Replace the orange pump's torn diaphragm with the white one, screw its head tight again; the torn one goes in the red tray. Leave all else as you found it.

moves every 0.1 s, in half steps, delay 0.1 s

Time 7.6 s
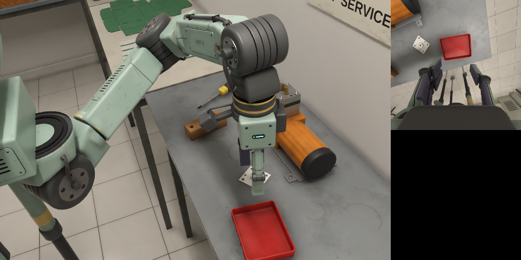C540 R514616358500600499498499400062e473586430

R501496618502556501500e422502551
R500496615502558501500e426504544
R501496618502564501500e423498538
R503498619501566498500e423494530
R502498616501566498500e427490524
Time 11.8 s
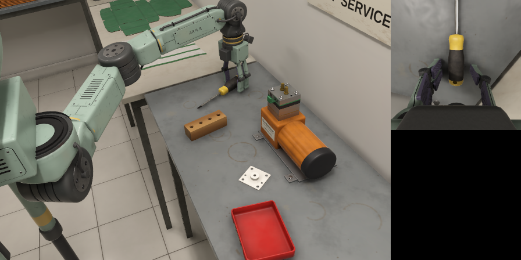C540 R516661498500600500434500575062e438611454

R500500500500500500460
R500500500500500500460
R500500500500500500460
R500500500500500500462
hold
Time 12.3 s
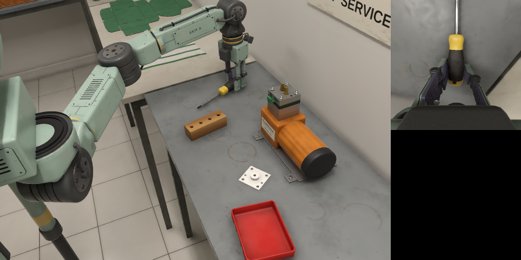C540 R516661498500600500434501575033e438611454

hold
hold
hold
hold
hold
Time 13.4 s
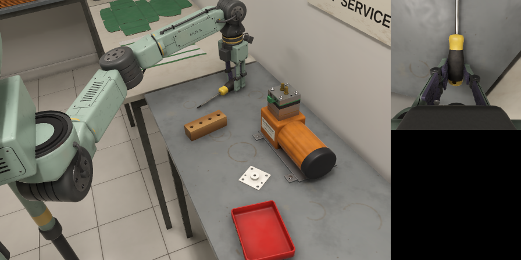C540 R516660498500600500434501575032e438614454

R497454501499488497500
R495448501499476495500
R490450501496456488500
R486456501493438484500e459490506
R482466499490432482500e451498508
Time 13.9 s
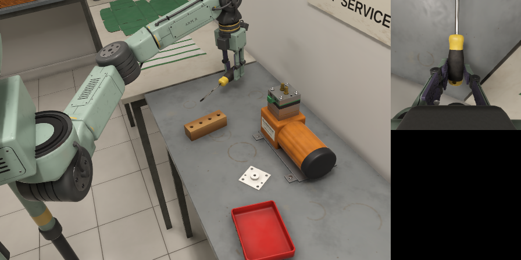C540 R515649498505600499421505561032e436610454

R483472494488430481500e444506508
R483478490484428481500e444512508
R481482489481430481500e443516505
R480488483477430484500e441524501
R480490479477432484500e442524502
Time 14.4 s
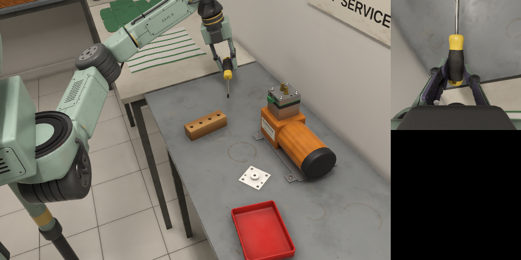C540 R510642496524597497403524499032e421612456

R480490476473432483500e438528498
R482492472470432484500e444530496
R484494469467432485500e443532493
R486494466465434484500e447540491
R485494463463436484500e452550490
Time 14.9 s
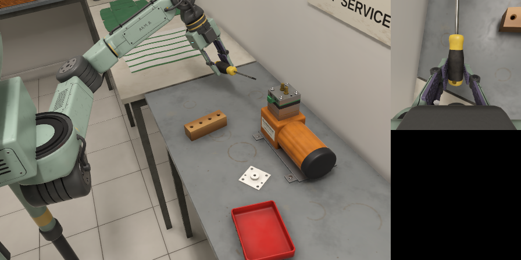C540 R505640490541591494427529438032e405619456

R488496462460438485500e458548488
R492496460457440486500e459542487
R494492456457442486500e460538485
R495490455454442486500e457534483
R498490454451442484500e459532482
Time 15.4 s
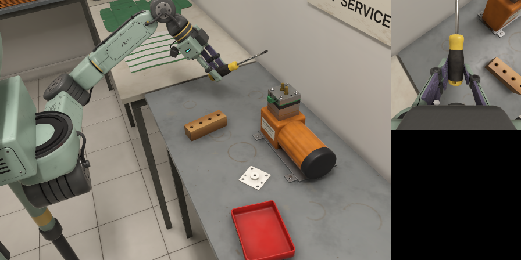C540 R502638479558581492478506403032e394630452

R498488457450446486500e467534482
R499486455447448487500e469536481
R501484456446450488500e471532482
R501482456445452487500e475530483
R502478459443454486500e476530481
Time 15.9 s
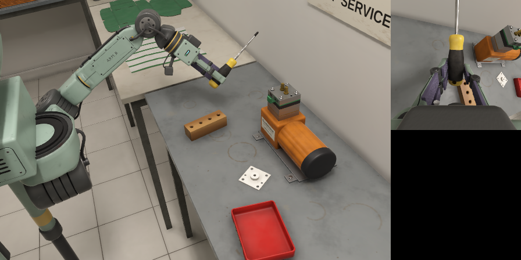C540 R502635467572569490526460412032e384639448

R501474461440456487500e478528482
R500472462437458488500e480526483
R499472467437460488500e480524483
R498470468436462487500e481524481
R494468471435464488500e481522481
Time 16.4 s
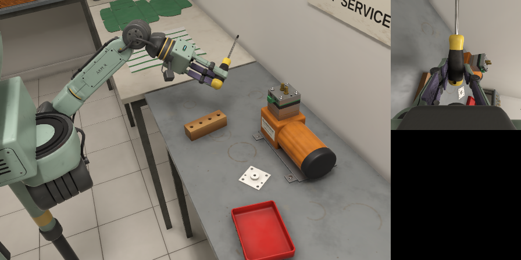C540 R502628457584553488546420461032e378646443

R492468474435468488500e479520480
R489468479433470487500
R487468483430472488500
R485468486432476489500
R482470487429478490500e475520475
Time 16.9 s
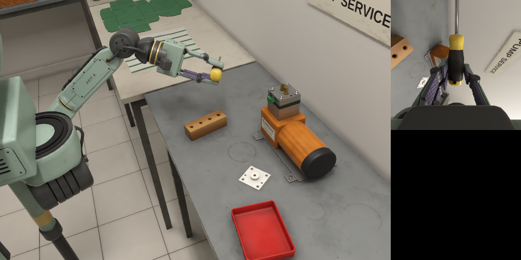C540 R500620450592536487538412529032e373652438

R478472489429480490500
R475476492427482489500
R473478495427484489500
R470482496426488490500e477528465
R470486496431492491500e477524465
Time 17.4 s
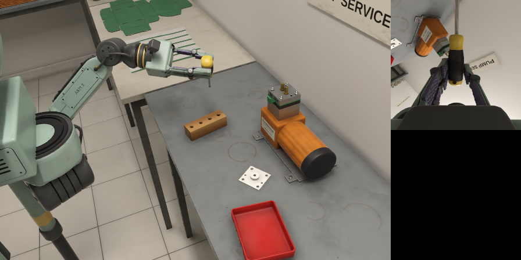C540 R494613448598517486521448583032e368658430

R471490494435494491500e487536464
R475494494444496492500e508550467
R484496492459498494500e515546476
R492498490474500496500e517536484
hold
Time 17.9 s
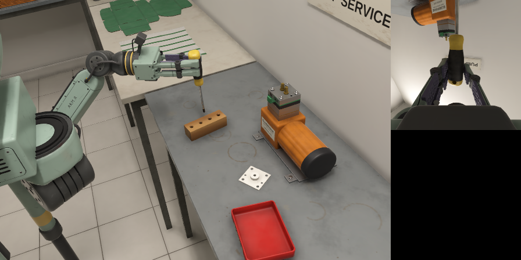C540 R487610446599502486514498599032e366668422

hold
hold
hold
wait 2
R503504502
R507506504
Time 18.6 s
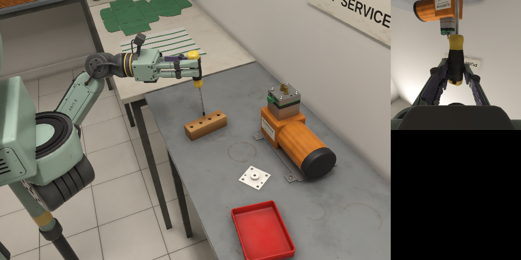C540 R486610445599501486514502599032e367670421

R509508505
R507508504
R507508504
R505508503
R505510503
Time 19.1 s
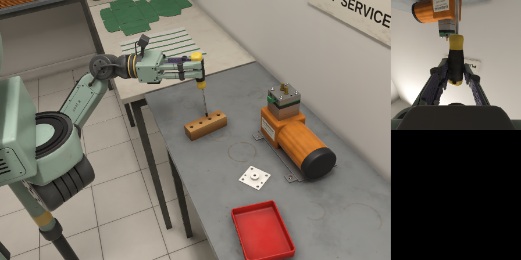C540 R488612447599501486514502599032e369671421

R505510503
R503510502
R503510502
R502512501
R500512500
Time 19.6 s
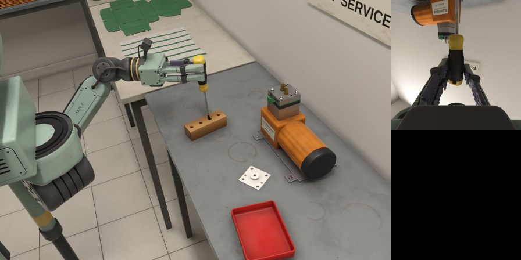C540 R490615447599501486514502599032e370673420

R500512500
R500510500
R500510500
R500512500
R500512500
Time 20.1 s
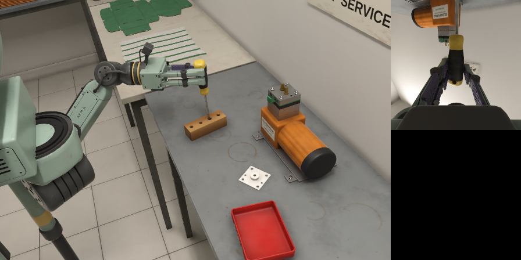C540 R490618447599501486514502599032e371676418

R500510500
R500510500
R500512500
R500512500
R500512500
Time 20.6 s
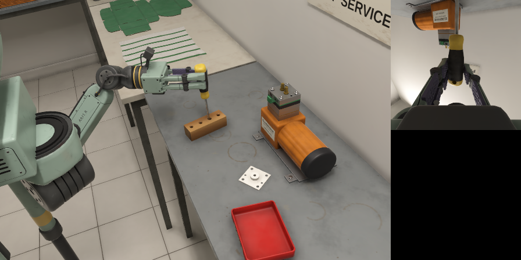C540 R490622447599501486514502599032e371678416

R500508500
R500500500
hold
hold
hold
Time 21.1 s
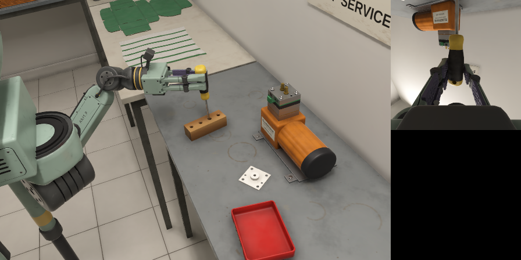C540 R490622447599500486514502599032e372679416

hold
hold
R500500500500500500510
R500500500500500500504
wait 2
R500500500500500500505
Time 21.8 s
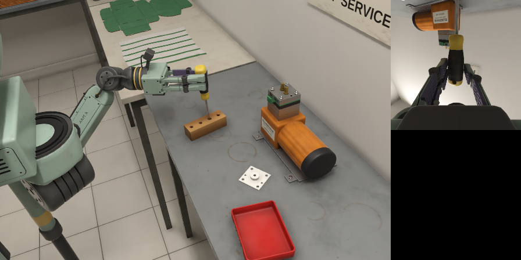C540 R490622447599500486514502599036e372679416

hold
hold
hold
R500500500501500503531
R500500500502500515500
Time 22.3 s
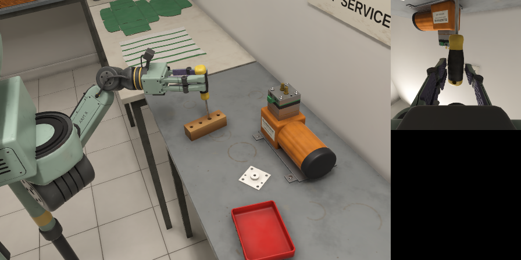C540 R490622447599500486514502599041e372679416

R500500500506502529500
R503500499510508546500
R503502499511516558500
R503502499515526563500
R500500500521536562500e534340586
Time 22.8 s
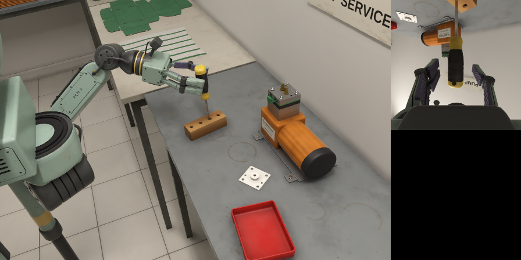C540 R490622447593532481520501598072e366656430

R501500498525542555500
R501500498529544553500
R501504498534546549500
R500506500537550546500
R500510500539550540500
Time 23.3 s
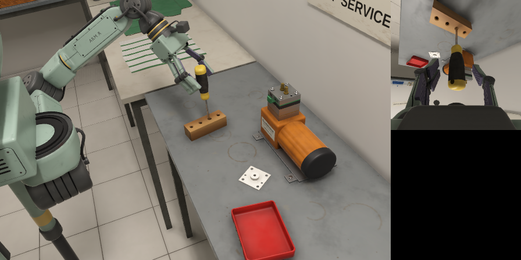C540 R490623447553578468555497583072e381620449

R500510500542552535500e571422515
R500514500542554528500e548418501
R499518502541558521500e532426494
R501520503540562515500e525448494
R502524501534564509500e512458491
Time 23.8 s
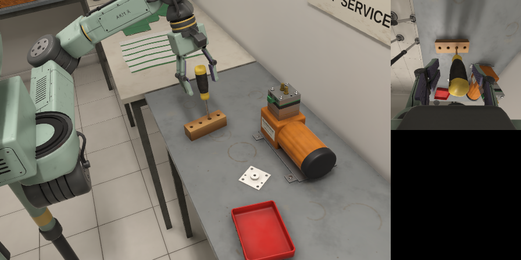C540 R490626447515598485589493544072e397598451

R503524499524562503500e505482496
R500522500513558501500e501508503
R502518501504542500500e501518505
R502512501501526498500
R500504500501512498500
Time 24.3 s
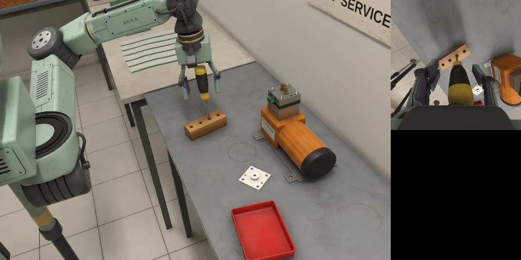C540 R491632447507600499599493492072e399595451

hold
hold
hold
hold
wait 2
R505508499500500504500
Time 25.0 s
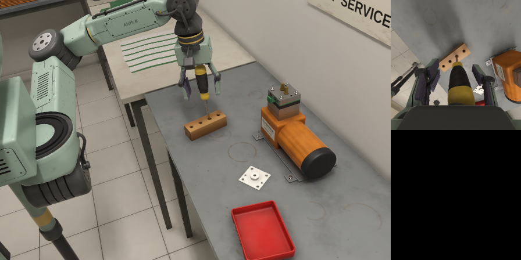C540 R491632447508600499599492487072e399596451

R508514498499500506478
R508518498
R503518499
R500512500
hold
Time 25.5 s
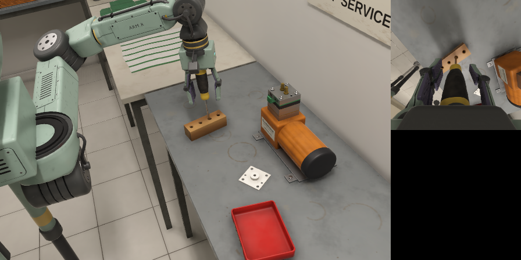C540 R492636447505600499599494487055e401597452

R500504500500500500460
R500504500500500500460
R500504500500500500460
R501504498500500500460
hold
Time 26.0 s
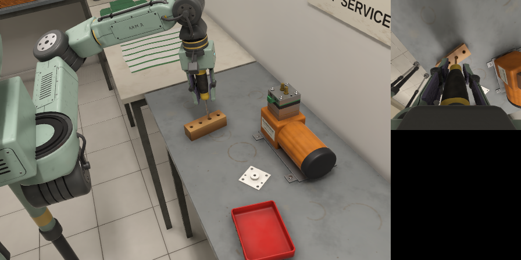C540 R492636447506600499599494487027e401598452

hold
hold
hold
hold
hold
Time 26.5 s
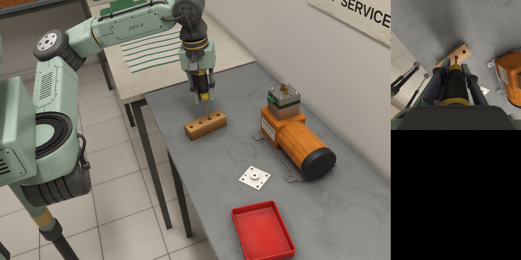C540 R492636447505600499599495487025e401597452

R504494500500500504500
R507484500500500507500
R508464498500500507500
R505448499501502505500
R505442499501508503500e519466493
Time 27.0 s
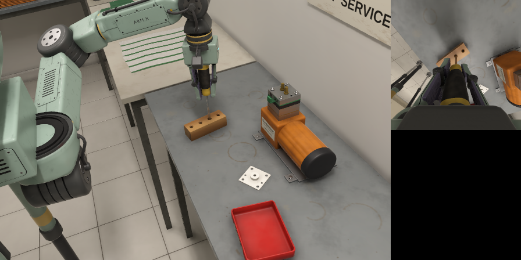C540 R493631447501600499599499487024e405594452

R508444498501516503500e519470493
R512452496500538500500e522478495
R515458495500558500500e520470491
R518464494500570500500e523476493
R520470494500574500500e531494500
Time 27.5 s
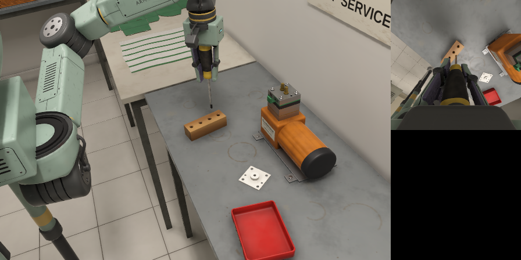C540 R496618446500600500589500455024e410587450

R520478494500574500500e530506504
R520482494500576500500e521488496
R519482493500576500500e518486494
R519482493500576500500e526500499
R520486494500576500500e524498498
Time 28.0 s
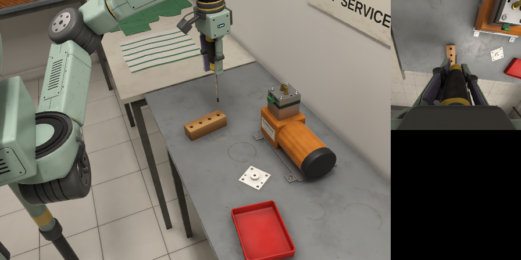C540 R501612444499600500540500408024e417584449

R520488494500576500500e522488495
R520486491500576500500e523494497
R520486491498576499500e526502499
R520488494498574499500e520490494
R520488494500574500500e520490494
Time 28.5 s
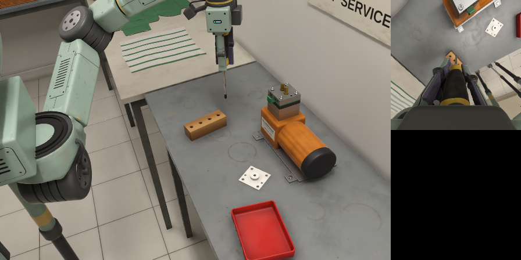C540 R507608442500600499471499404024e424584449

R520486491501576498500e529502499
R521488492501576498500e524496496
R523490493500576500500e520486491
R521488492500576500500e525494494
R522488490500576500500e532506498
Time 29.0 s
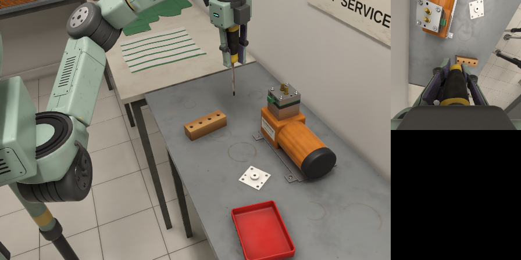C540 R512605440500600500417500445024e430582447

R523490493500574500500e527498493
R524488491500576500500e523486488
R522488490500574500500e527492491
R525486490500576500500e532502494
R529488492500576500500e531500491
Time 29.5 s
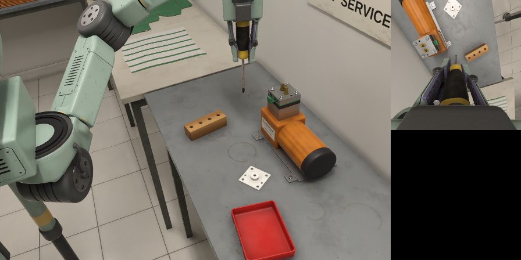C540 R519602438499600500401499511024e437581445

R531486488500576500500e530490485
R532484486501574498500e529484483
R533480488499568497500e530482481
R532480489500556500500e531480477
R530480490500538500500e528480477
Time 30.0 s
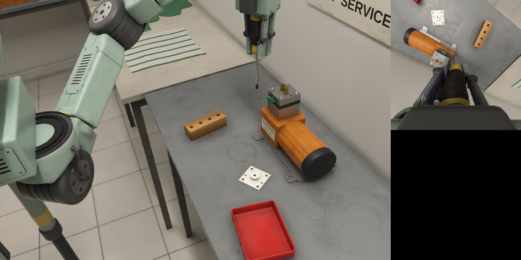C540 R527598435500600500428500569024e446578442

R522482490500520500500e520484482
R512490496501508498500e511492490
Re502498497
R500500500
hold
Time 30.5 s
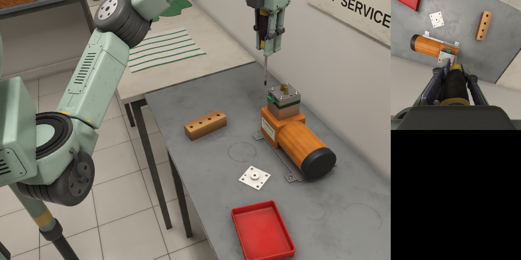C540 R531595433500600500438500579024e451575438

hold
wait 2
R510504499
R520508498
R523508497498502499500
R518508497
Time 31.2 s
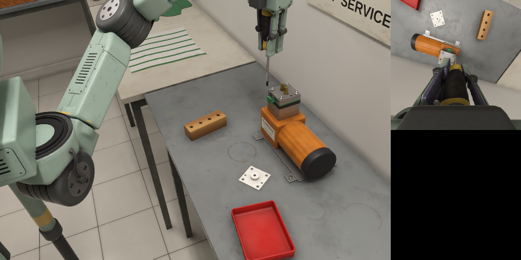C540 R533596433500600500438500579024e453576437

R508512498
R504518498
R500514500
hold
hold
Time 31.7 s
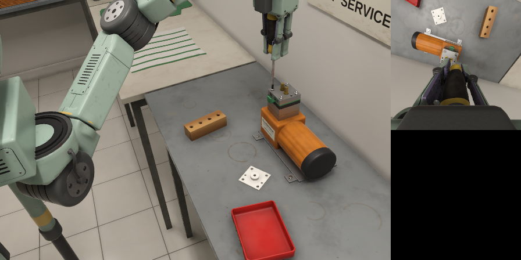C540 R535598432501600500439500579024e454577437

R502512501499474502500e498494499
R502512501499444502500e495490497
R502512501499412502500e493486496
R502510501499390502500e491484495
R502510501499380502500e491480492
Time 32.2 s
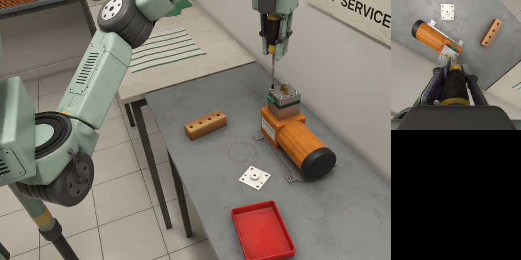C540 R535598432501600500414501552024e453575436

R502510501499374502500e489480491
R500510500499378502500e497498498
R500508500499376502500e498500499
R500508500499376502500e502504501
R500508500499376502500e502502501
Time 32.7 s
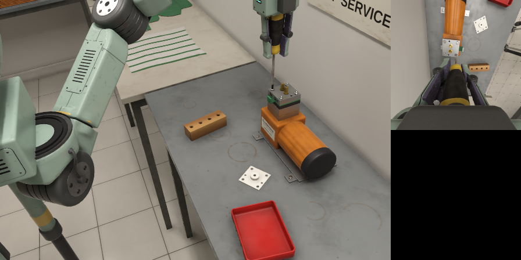C540 R535598433500600500415501447024e452571435

R500508500499378502500e504508505
R500508500499376502500
R500508500499378502500
R500508500499378502500e502504501
R500508500499376502500
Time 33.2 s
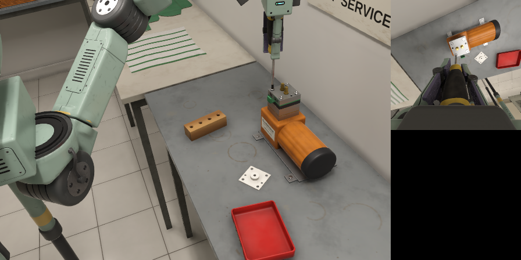C540 R535598433500600501511501401024e452570434

R500508500497376501500e501508505
R500508500497376501500
R500508500497376501500e501508505
R500508500499378502500
R500508500499378502500e500506504
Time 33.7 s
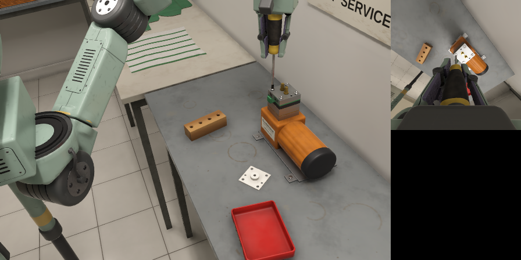C540 R535598433500600500595500467024e452571435

R500508500499376502500
R500508500497384501500e500510507
R500508500498428499500e501514510
R500508500500470500500
hold
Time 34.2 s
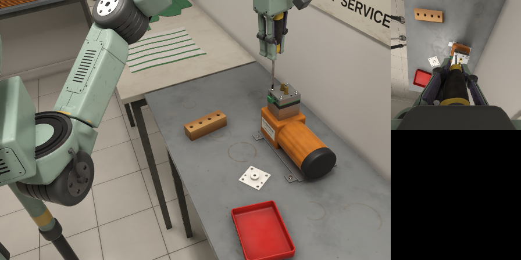C540 R535598433500600500581500559024e452572435

hold
R502498501497512501500
R502490501497532501500
R500488500500568500500
R500492500500600500500e511512502
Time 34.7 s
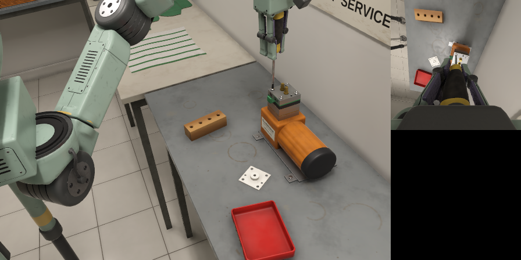C540 R536597433500600499585501552024e453572435

R500498500500618500500e511516505
R502500501500622500500e510514503
R500500500500622500500e506506501
R500498500500624500500e503500499
R500500500500620500500e501498498
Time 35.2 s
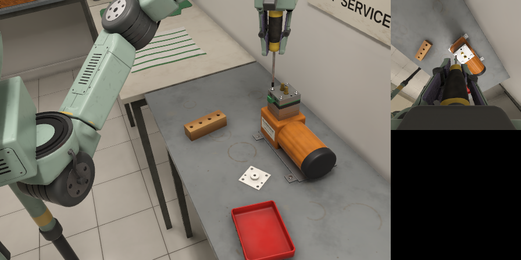C540 R536596433499600499589500454024e455576436

R500500500500622500500e500500500
R501500498498622499500e500500500
R501500498498622499500e500500500
R500500500500624500500e500500500
R500500500500624500500e500500500
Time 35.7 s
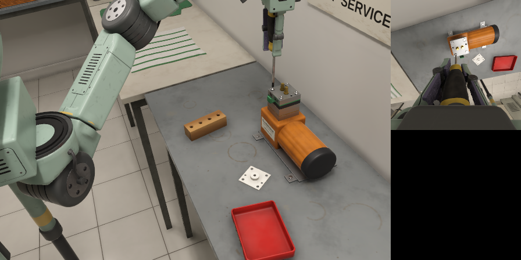C540 R536596433500600499498499400024e455576436

R498500499500622500500e499500502
R500500500500622500500e499502502
R500498500500624500500e500500500
R500500500500620500500e499502502
R498500499498622499500e499502502
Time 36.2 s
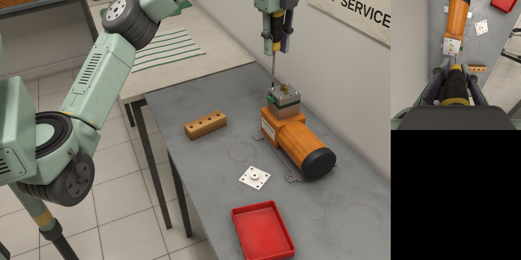C540 R536596433500600500409500459024e455576436

R498500499498622499500e499502502
R500498500500620500500e500500500
R500500500500618500500e499500502
R500510500500588500500
R499520502500546500500
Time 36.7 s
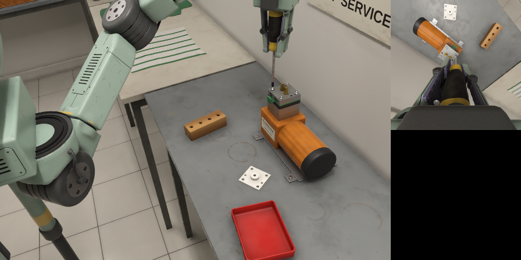C540 R535596432500600500422500562024e455576437

R499516502500496500500e494504506
R500508500500454500500e492492498
R502508501499416502500e494486494
R503508499499390502500e492484493
R503508499499378502500e491480492
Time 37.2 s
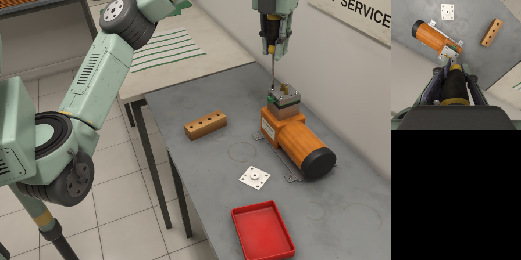C540 R535598433501600500415501552024e454576437

R501508498501376503500e493478489
R502508501499376502500e492480490
R502508501499374502500e497496498
R502508501499374502500
R502508501499376502500e502504501
